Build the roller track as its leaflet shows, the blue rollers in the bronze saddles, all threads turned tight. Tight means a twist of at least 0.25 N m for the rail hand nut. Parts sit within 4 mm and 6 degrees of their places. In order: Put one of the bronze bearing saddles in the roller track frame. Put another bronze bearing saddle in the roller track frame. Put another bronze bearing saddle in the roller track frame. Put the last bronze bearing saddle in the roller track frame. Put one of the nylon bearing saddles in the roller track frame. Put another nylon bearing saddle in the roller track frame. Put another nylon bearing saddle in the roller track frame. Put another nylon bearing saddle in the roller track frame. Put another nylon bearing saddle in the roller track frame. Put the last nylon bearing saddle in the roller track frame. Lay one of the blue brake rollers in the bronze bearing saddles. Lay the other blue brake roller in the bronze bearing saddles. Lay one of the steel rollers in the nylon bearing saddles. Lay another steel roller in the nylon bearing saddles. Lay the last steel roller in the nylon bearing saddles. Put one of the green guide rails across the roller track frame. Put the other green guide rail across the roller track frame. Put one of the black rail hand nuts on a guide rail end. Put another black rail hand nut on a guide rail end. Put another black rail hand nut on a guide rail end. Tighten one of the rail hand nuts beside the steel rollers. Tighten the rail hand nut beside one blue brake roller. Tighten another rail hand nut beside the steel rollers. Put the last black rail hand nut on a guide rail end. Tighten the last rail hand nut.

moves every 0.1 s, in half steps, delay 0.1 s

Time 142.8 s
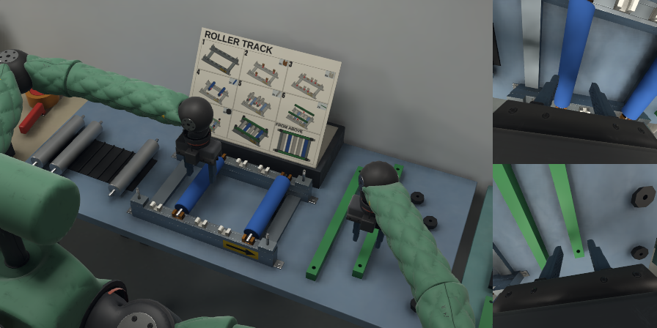C544 R571808503500600500592500460046e583743377 L463800555501600500590499457057e341738589

L388500540e390506490
L389498539e388502485
L391496537
L392498540
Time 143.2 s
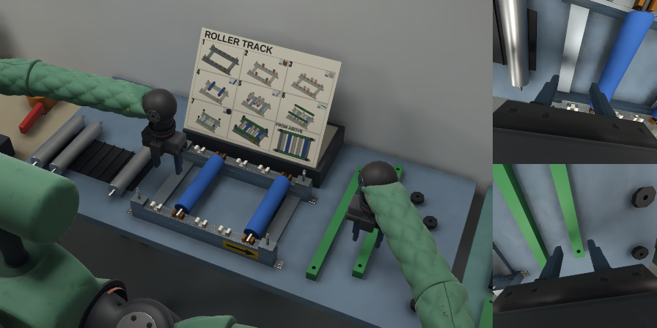C544 R571808503500600500592500460046e583743377 L440801563501600500590499457057e315739586

L392502540
L393506538e402514466
L403514534e414514467
L438524521e448518480
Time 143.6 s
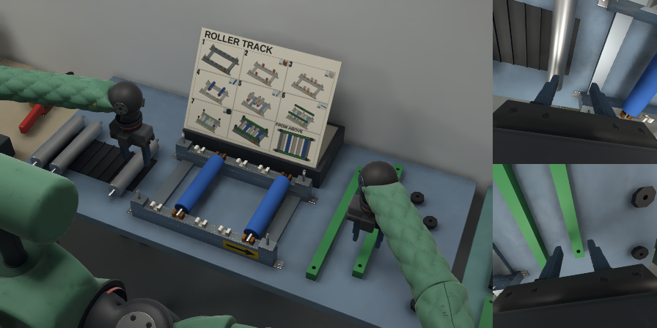C544 R571808503500600500592500460046e583743377 L418802572501600500590500457057e291742579

L470534510e483520494
L492524503
hold
hold
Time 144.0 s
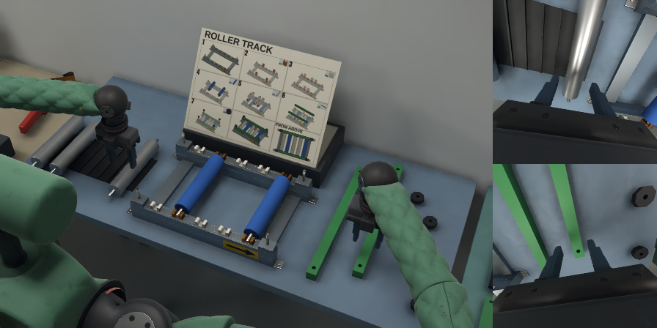C544 R571808503500600500592500460046e583743377 L409808575500600500591500457057e283745576

hold
hold
L499500502
L510512523
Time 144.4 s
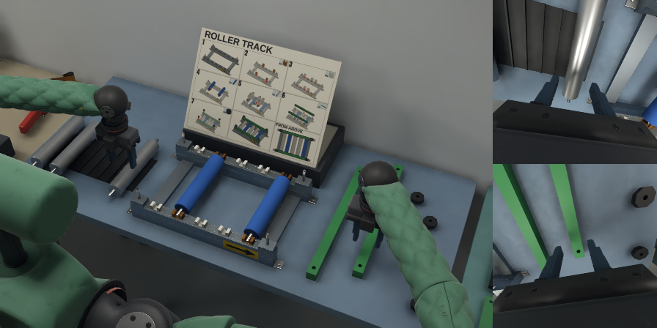C544 R571808503500600500592500460046e583743377 L409807575500600500591500458057e283745576

L519526544500498500500
L521540547
L515548534
L506546517
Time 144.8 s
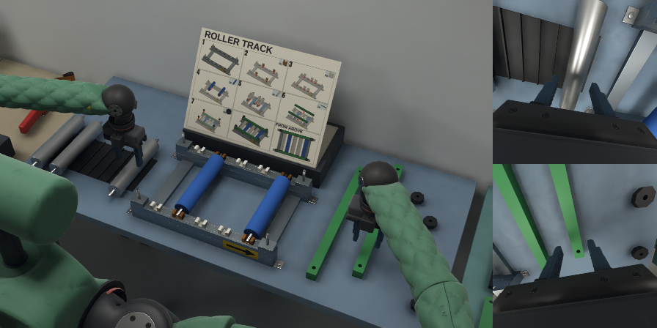C544 R571808503500600500592500460046e583743377 L413813582500600500591500458057e287748578

L500540506e510516506
Re502494511 L498526499
L499512497
hold
